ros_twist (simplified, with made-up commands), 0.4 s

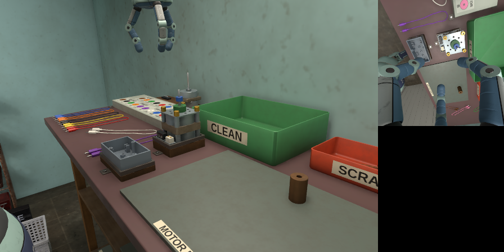R 436 178 287, 0 -1 -100, 72 -70 1, 70, tips 0 -43 147, 37 21 147, -37 21 147. Base. Camera 93 -427 300, 55 77 -31, 80 -59 -5

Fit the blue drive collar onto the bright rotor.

twist: {linear: {x: -0.003, y: 0.000, z: 0.003}, angular: {x: 0.00, y: 0.00, z: 0.00}}
gripper: {position: 0.070}
thumb: {thumb_x: 0.000, thumb_y: 0.000, thumb_z: 0.000}
index: {index_x: 0.000, index_y: 0.000, index_z: 0.000}
middle: {middle_x: 0.000, middle_y: 0.000, middle_z: 0.000}
cmd_vel: {linear: {x: 0.000, y: 0.000}, angular: {z: 0.000}}
